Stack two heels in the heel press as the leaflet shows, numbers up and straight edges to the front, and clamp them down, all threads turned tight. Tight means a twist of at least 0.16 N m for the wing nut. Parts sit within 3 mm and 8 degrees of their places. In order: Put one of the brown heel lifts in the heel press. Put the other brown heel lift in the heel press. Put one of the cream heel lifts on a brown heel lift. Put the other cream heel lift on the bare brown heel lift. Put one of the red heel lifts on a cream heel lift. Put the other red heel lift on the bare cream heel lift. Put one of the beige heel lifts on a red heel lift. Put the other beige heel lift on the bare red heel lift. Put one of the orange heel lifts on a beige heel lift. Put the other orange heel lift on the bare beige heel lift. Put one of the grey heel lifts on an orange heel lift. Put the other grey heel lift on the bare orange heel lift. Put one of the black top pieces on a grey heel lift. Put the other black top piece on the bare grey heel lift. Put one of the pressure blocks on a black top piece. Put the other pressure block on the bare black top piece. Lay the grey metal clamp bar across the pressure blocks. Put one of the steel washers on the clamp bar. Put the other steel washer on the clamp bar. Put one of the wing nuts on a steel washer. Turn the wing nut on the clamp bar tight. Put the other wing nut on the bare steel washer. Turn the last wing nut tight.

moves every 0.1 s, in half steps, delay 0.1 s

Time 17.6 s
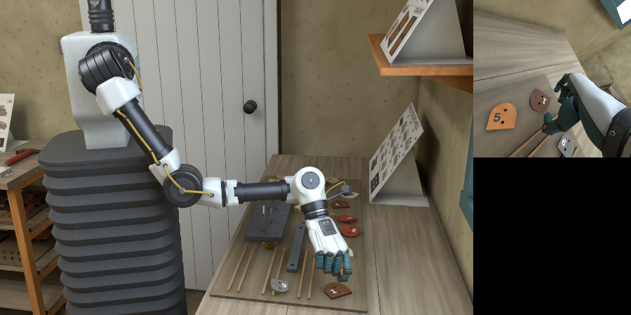C520 R552665490498600500539501408034t516513610i516581611m506544575r490540566l479539560e463616521

hold
hold
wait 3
R498496499
hold
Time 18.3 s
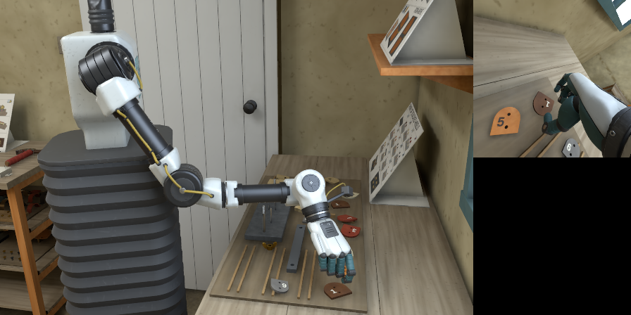C520 R554665490500600500539500408034t516513610i516581611m506544575r490540566l479539559e463616521

hold
hold
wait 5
R498518503
R498538503
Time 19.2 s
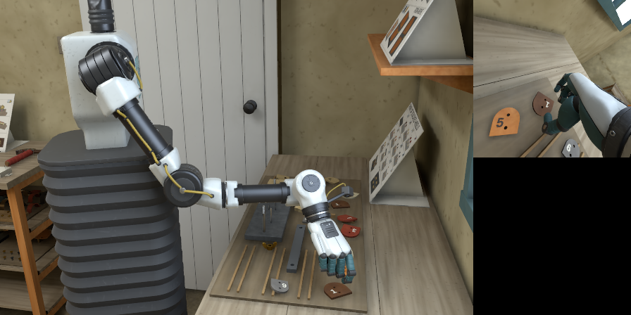C520 R554667489500600500539500408034t516513610i516581611m506544575r490540566l479539559e463616521

R496542502
R497530500
R497518500
R499508502
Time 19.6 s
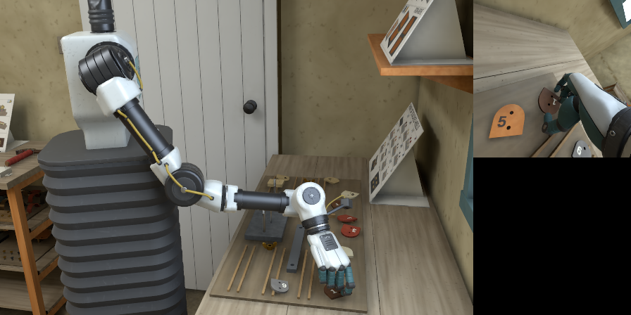C520 R553674489500600500539500408034t516513610i516581611m506544575r490540566l479539559e464616522

hold
hold
hold
R497498500t501505497i501495497
R497502500
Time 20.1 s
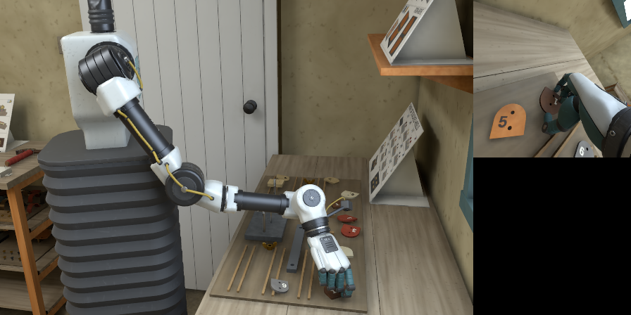C520 R554675490500600500539500408034t516513610i516580611m506544575r490540566l479539559e464615522

hold
R499498502500502500500t499500500i499500500
Rt500503500i500497500m500500498r500500499l500500499
Rm500500497r500500497l501500497
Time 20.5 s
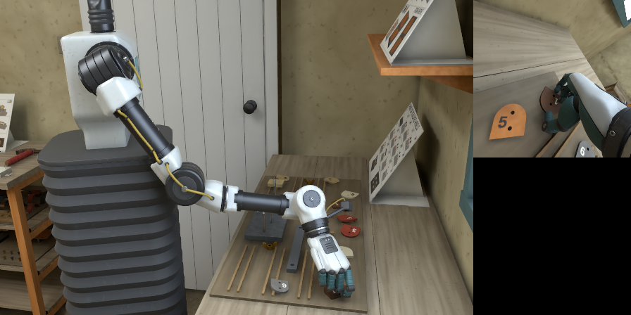C520 R554675490500600500538500408030t516516608i516578608m506544575r490540566l479539559e464615522

Rm500500497
Rm500500497r500500497l501501497
Rt500504499i500497499m500500497r500500497l500500498
Rm500500497l500500498
Rm500500497r500501497l500501498
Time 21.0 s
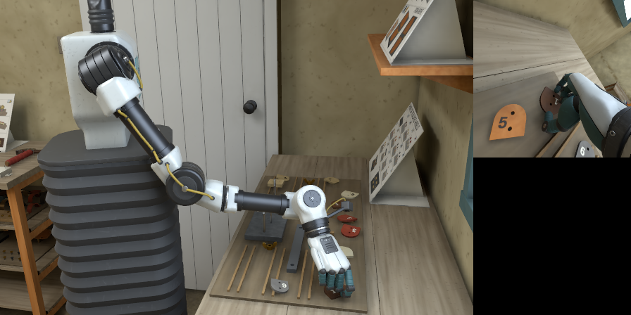C520 R554675490500600500538500408030t516516608i516578608m506544569r490540561l479539555e464615522

R497494500
R497488500m500500497l500501499
R499484502
R499480502i501495499m500501498r499501498l500501499
R498470503
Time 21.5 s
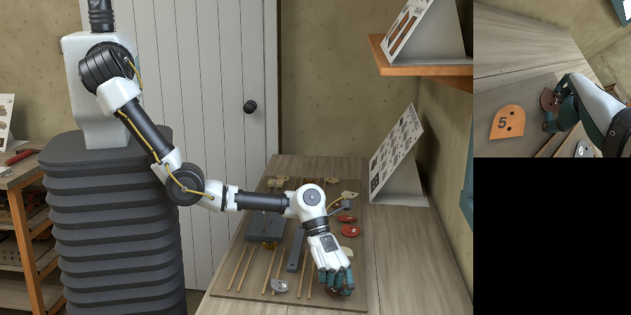C520 R554674489500600500538500408030t516516608i516578608m506544566r490541559l479541553e464615522

R497458500m500501498l500501498
R497452500
R499452502r500501499
R499468502
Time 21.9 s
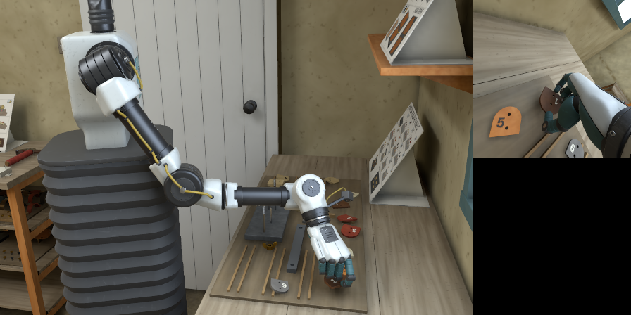C520 R553666489500600500538500408031t516516608i516578608m506545564r490542557l478542552e463616521

R499486502
hold
hold
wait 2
B500501506
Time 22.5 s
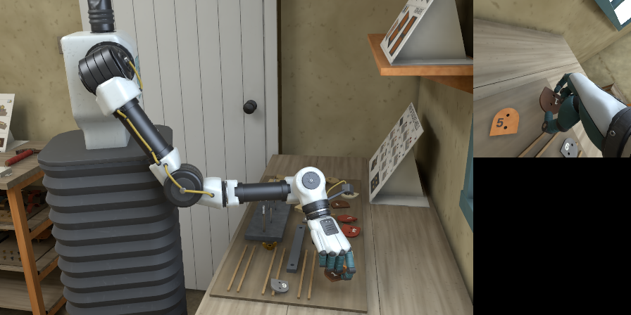C520 R554663489500600500538500408031t516516608i516578608m506545563r490543557l478542551e463616521

B501502518
B502503531
B503504543
B503506553
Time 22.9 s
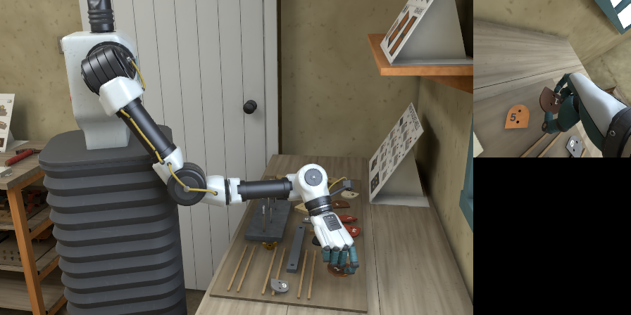C520 R557663497500600500543500410031t516516608i516578608m506545563r490543557l478542551e466616524

B503507562
B504508569
B504508575
B504508578
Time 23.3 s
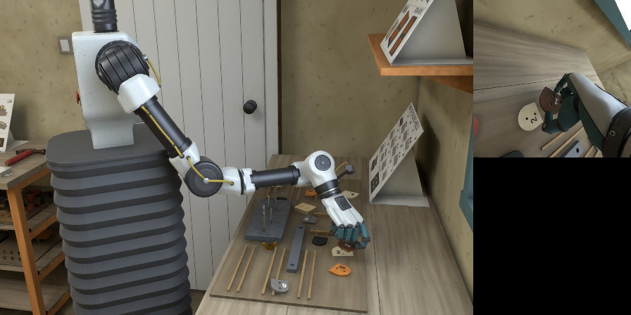C520 R570663527500600500558500418031t516516608i516578608m506545563r490543557l478542551e474616538

B504508577
B504508576
B504508573
B504507568
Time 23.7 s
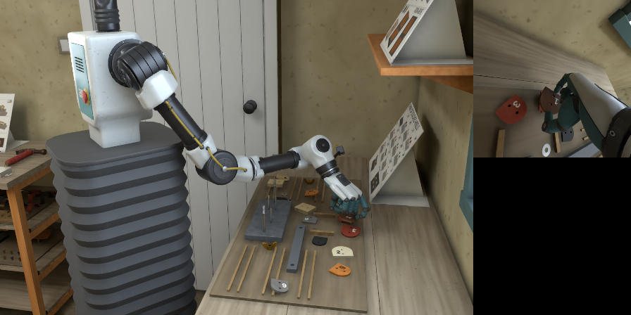C520 R577663568500600500575500434030t516516608i516578608m506545563r490543557l478542551e482616556

B503506558
B503505549
B502504538
B501503526
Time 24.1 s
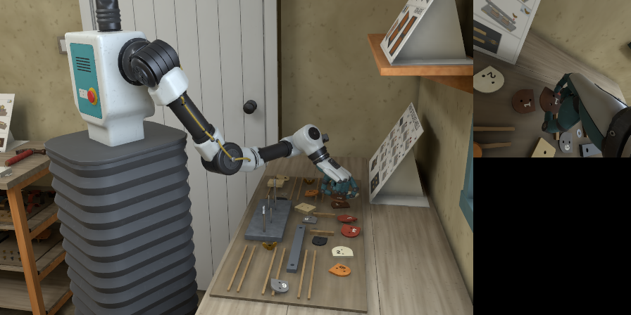C520 R576663603500600500586500450030t516516608i516578608m506545563r490543557l478542551e485616574

B501501513
hold
hold
hold
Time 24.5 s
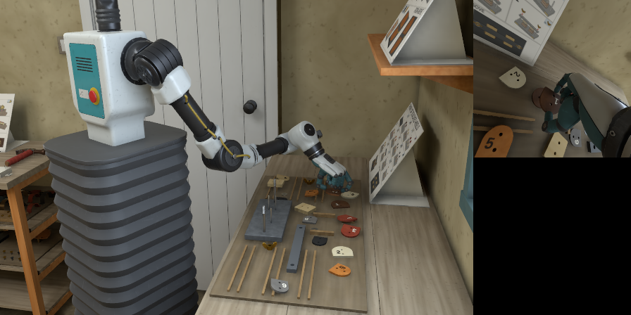C520 R575663610500600500588500453030t516516608i516578608m506545563r490543557l478542551e485616577

hold
R496494502
hold
hold
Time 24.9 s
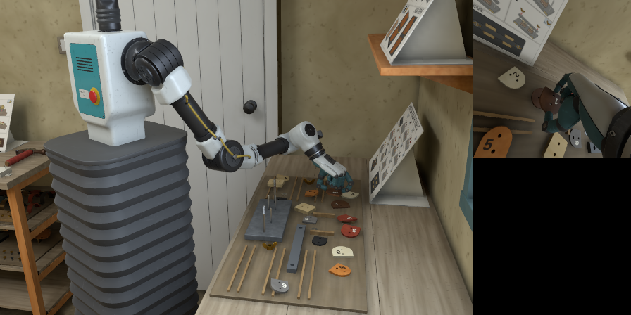C520 R575663609500600500588500453030t516516608i516578608m506545563r490543557l478542551e485616577

R496494499500498500500
R491482496500490500500
R485468490500478500500
R477464484500462500500
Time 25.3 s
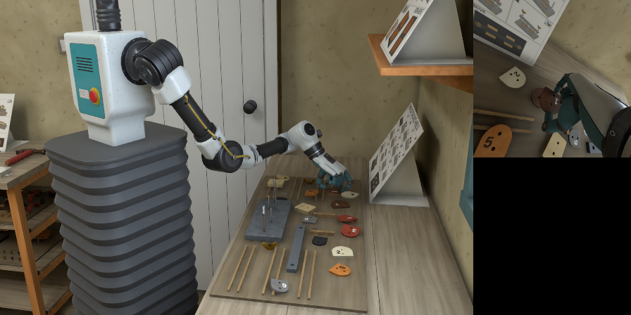C520 R574661609500600500590500457030t516516608i516578608m506545563r490543557l478542551e484617573

R466466479500446500500
R458470473500432500500
R455474471500424500500
R455480471500422500500
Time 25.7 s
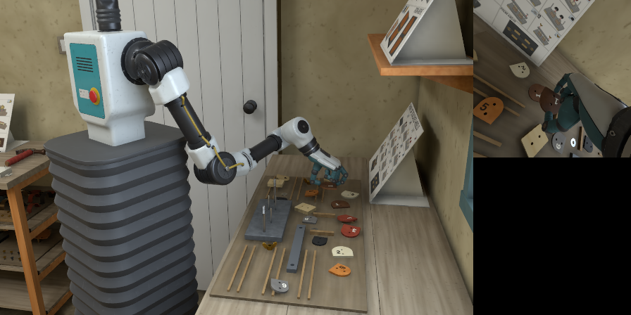C520 R568656605500600500600500491030t516516608i516578608m506545563r490543557l478542551e479621560

R453482470500420500500
R453486470502420501500
R453488470502420501500
R453490472502420501500
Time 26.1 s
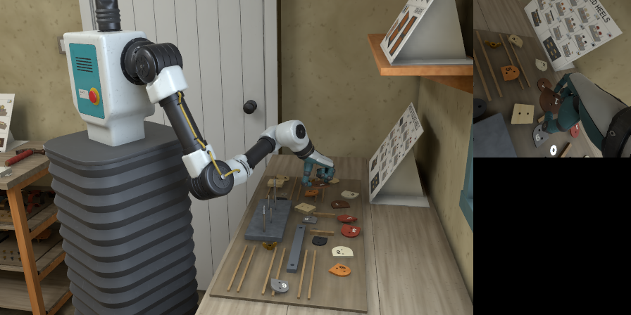C520 R559652598500600499588500547030t516516608i516578608m506545563r490543557l478542551e479619533

R453492472500422503500
R455496471500420503500
R456496469502422501500
R456496469500422500500
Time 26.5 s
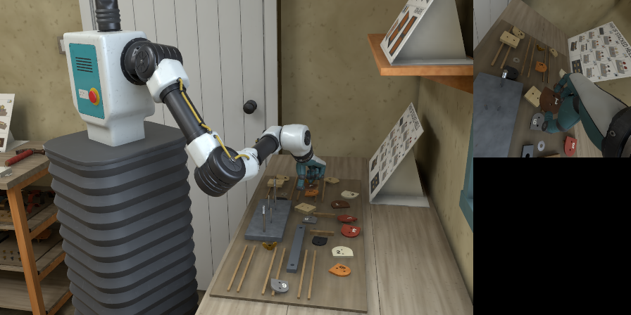C520 R548651591500600500540500592030t516516608i516578608m506545563r490543557l478542551e491594504

R457498470499422502500
R456498472500420503500
R459498471500422503500
R457500470500420500500
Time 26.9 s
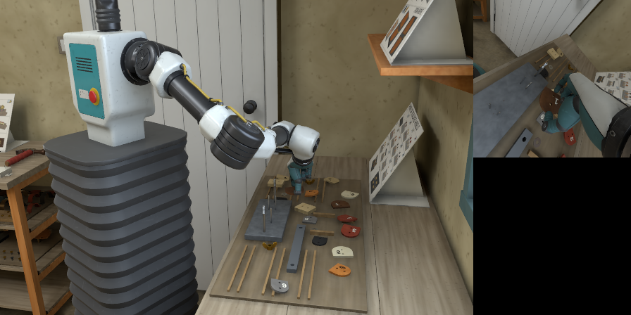C520 R538651585501600500483500599030t516516608i516578608m506545563r490543557l478542551e500579500

R457500470500420500500
R456500469499420502500
R457500470499422502500
R459502471499424502500
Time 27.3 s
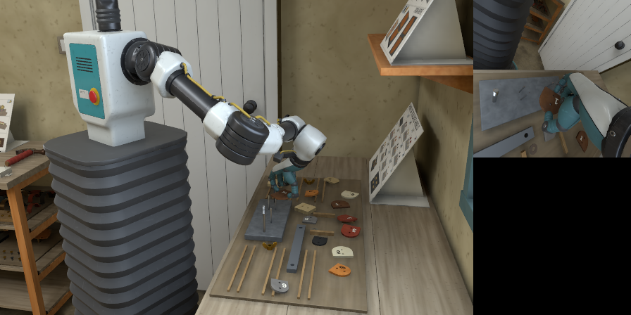C520 R529652579501600500437500578030t516516608i516578608m506545563r490543557l478542551e500581502

R463502472499430502500
R470504477497440500500
R474506482497452500500
R481508489497466500500
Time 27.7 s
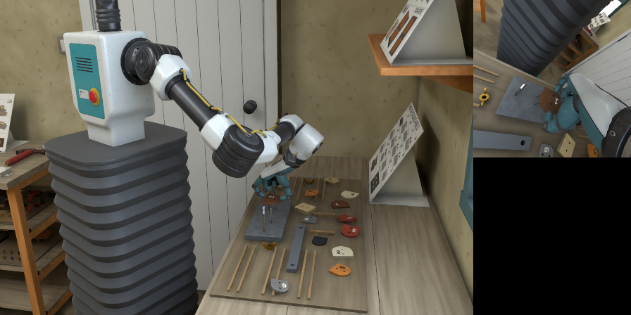C520 R521653573501600501407500537030t516516608i516578608m506545563r490543557l478542551e497591506

R489510495497480500500
R495508497497490500500
hold
hold
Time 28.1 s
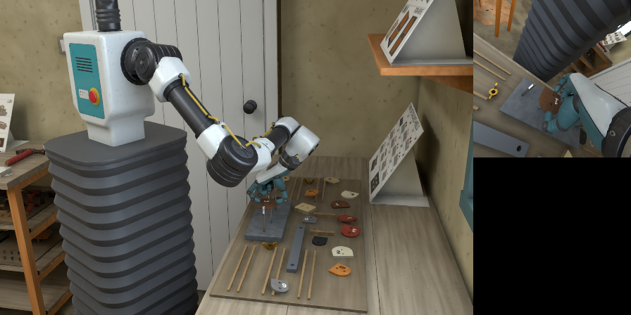C520 R518655571500600500402500520030t516516608i516578608m506545563r490543557l478542551e494597510

hold
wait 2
R499498504
hold
R500498503
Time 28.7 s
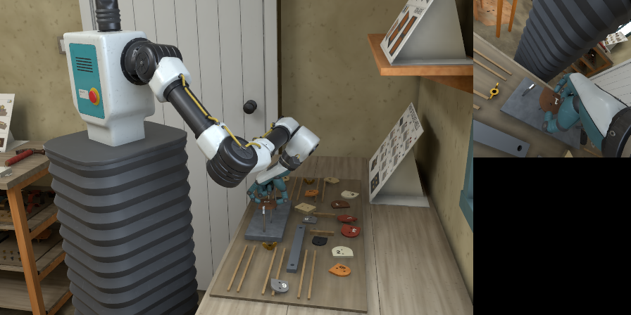C520 R519655571500600500402500520030t516516608i516578608m506545563r490543557l478542551e494598510

hold
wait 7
R499498502500502500500
R500500503500504500500
R500504503
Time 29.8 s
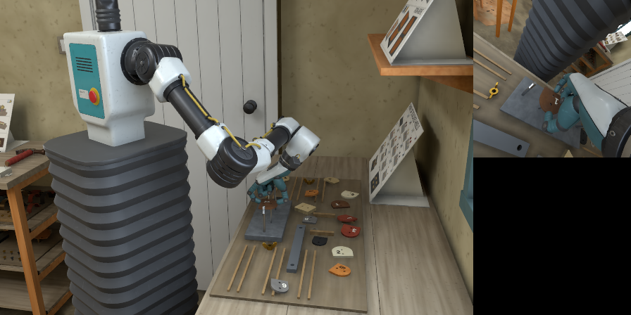C520 R519655572500600500402500520030t516516608i516578608m506545563r490543557l478542551e494598511

R498506503
R499508502
R499508502
R499508502
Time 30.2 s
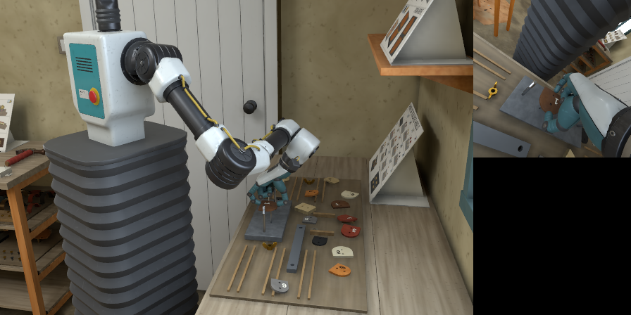C520 R519657572500600500402500522030t516516608i516578608m506545563r490543557l478542551e493599511

R499510502
R499516502
R499524502
R499528502
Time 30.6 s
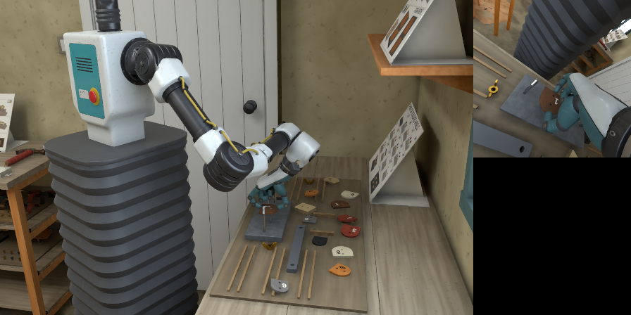C520 R519661572500600500402500522030t516516608i516578608m506545563r490543557l478542551e490603514

R499528502
R499528502
R499526502
R499518502
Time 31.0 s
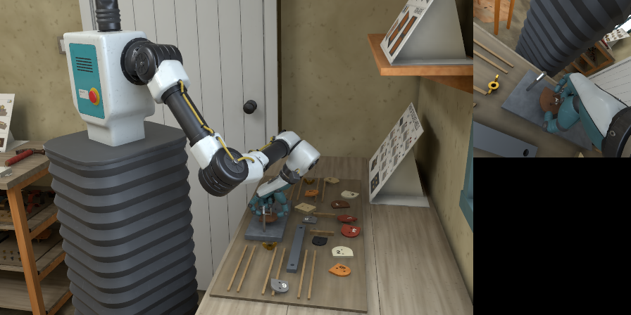C520 R519667572500600500402500522030t516516608i516578608m506545563r490543557l478542551e488607517

R499508502
R499502502
hold
hold
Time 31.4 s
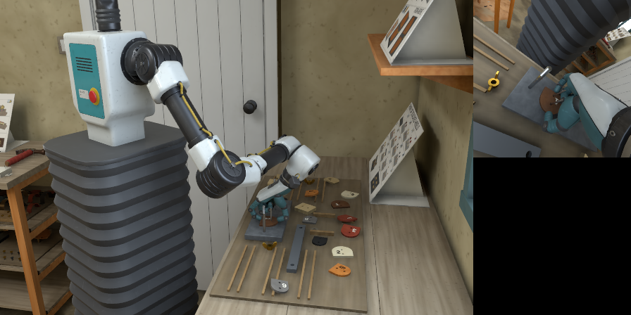C520 R519670572500600500402500522030t516516608i516578608m506545563r490543557l478542551e486609519

hold
Rt500502500i500498500
Rt501500500i500499500
R499494502t500498502i500502502
R499492502
R499488502m500499502r500499502l500499501
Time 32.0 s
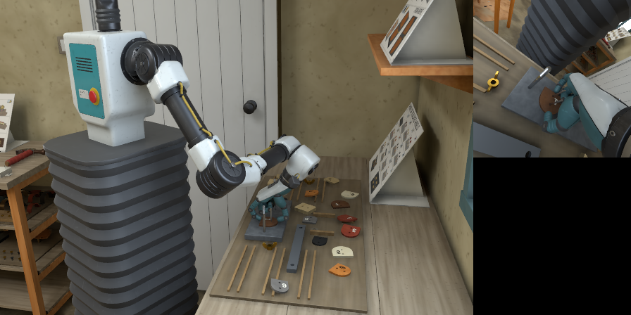C520 R519669572500600500402500522033t516514609i516579610m506545563r490543557l478542551e486608518

R497484500t499499501i499501501m500499505r500500503l501498503
R499476502m500500506r500498506l501497504
R499468502m500500506r500499503l501499505
R500458500m500500505r500500502
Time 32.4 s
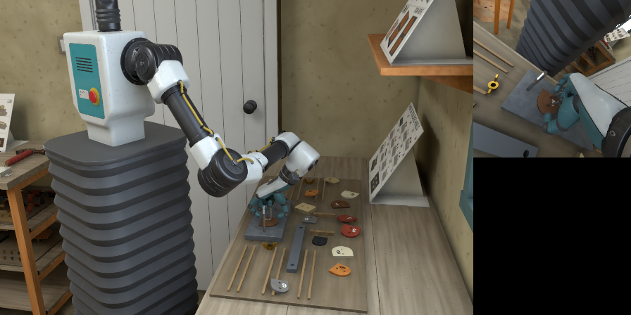C520 R519666572500600500402500522034t515513610i515580611m506544569r490541561l479539555e488607517

R500448500m500499504r500500502l500500503
R499446502
R498452503r500500502l500500502
R498466503m500500501r500500502
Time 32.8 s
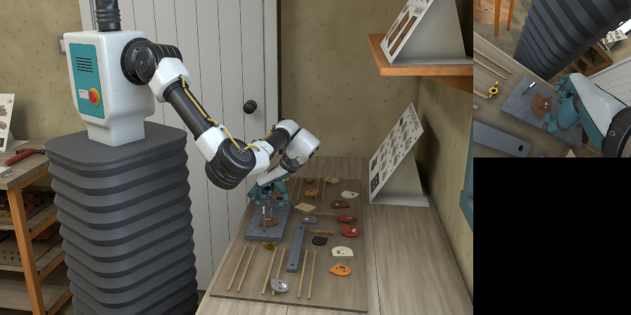C520 R519656572500600500402500522033t515513610i515580611m506544573r490541563l478539558e493599511

R499484502
Rr500499501
R499498502r500499501
hold
B503502500
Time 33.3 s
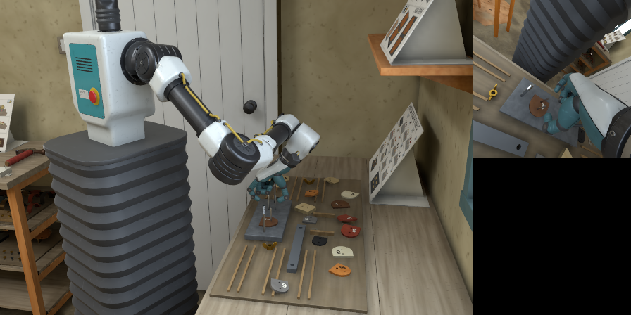C520 R519653572500600500402500522033t515513610i515580611m506544574r490541565l478539559e495595509

B512507500
B524514501
B533519501
B536521501
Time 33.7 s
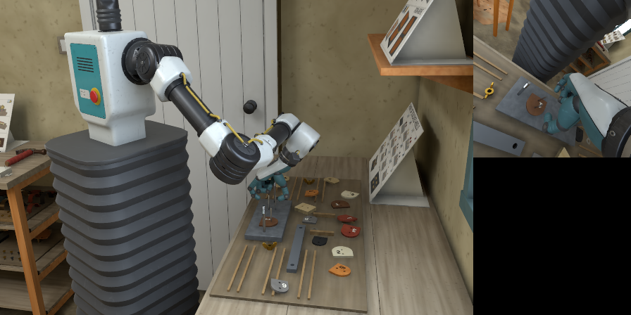C520 R520653576500600500402500522033t515513610i515580611m506544574r490540566l478539559e496596515

R501498508500500500500 B531518501
B521512501
hold
hold
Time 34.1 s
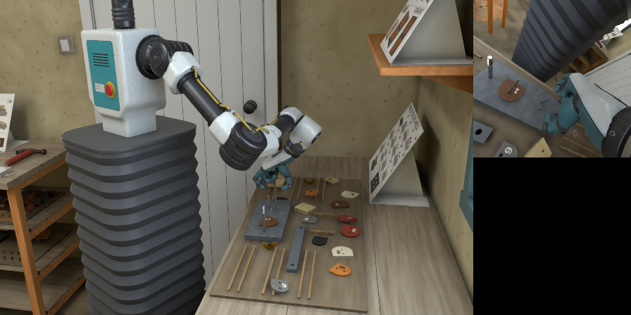C520 R524653595500600500402500521033t515513610i515580611m506544574r490540566l478539559e501594529

hold
hold
hold
R500498514
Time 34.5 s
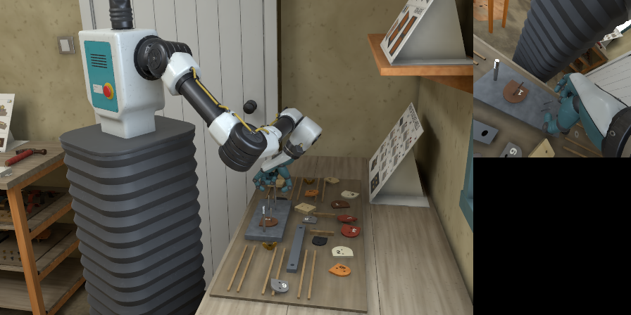C520 R523653591500600501402500521033t515513610i515580611m506544574r490540566l478539559e500595529

hold
hold
hold
hold
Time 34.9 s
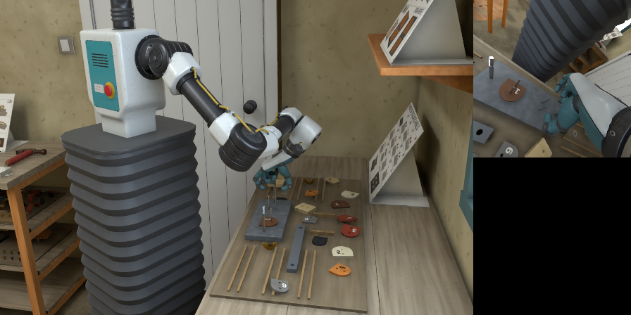C520 R524653593500600500402500521033t515513610i515580611m506544574r490540566l478539559e500595529

R515496506500512500500
R537496516500526500500
R562498524501540498500
R580498529501552498500
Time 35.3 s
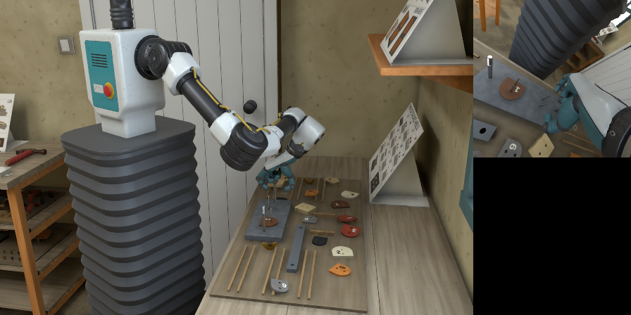C520 R527653593500600500405500530033t515513610i515580611m506544574r490540566l478539559e502594530

R599498533501564498500
R608498537501574498500
R615500539501578498500
R615504539500576497500
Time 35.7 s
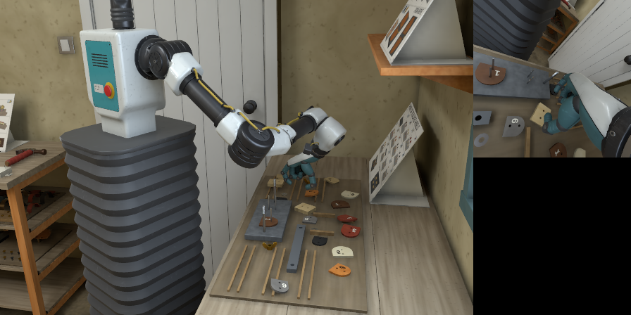C520 R547653600500600501428500569033t515513610i515580611m506544574r490540566l478539559e506595536

R607514539500572497500
R600524536501568496500
R580534529501556496500
R558538521500542497500
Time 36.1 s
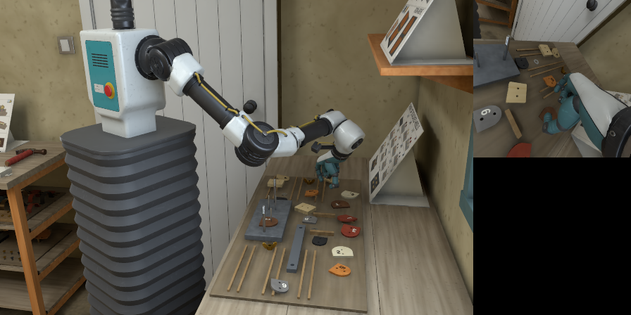C520 R571656607501600500472500596033t515513610i515580611m506544574r490540566l478539559e510599549

R534536514500524497500
R517528507500512497500
R505516503
hold
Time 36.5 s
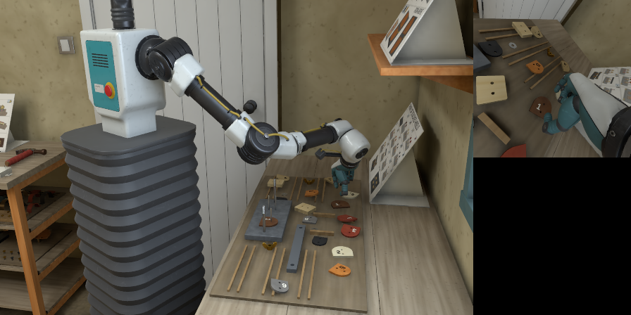C520 R580664611501600500493500600033t515513610i515580611m506544574r490540566l478539559e511602559

R497496500500500497500
hold
hold
hold
